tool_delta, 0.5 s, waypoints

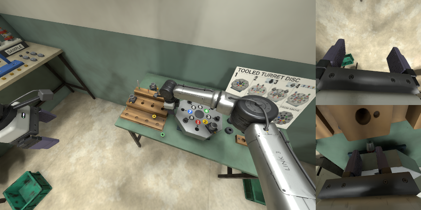R 89 556 346, 21 98 -7, 33 0 94, 33. L -358 332 129, 17 98 11, 54 0 -84, 94. Base. Head 0 55. Camera 628, 0 82 57, 100 0 0

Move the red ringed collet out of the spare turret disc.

R502501562500500500500 L500500500 B500500500 E499500
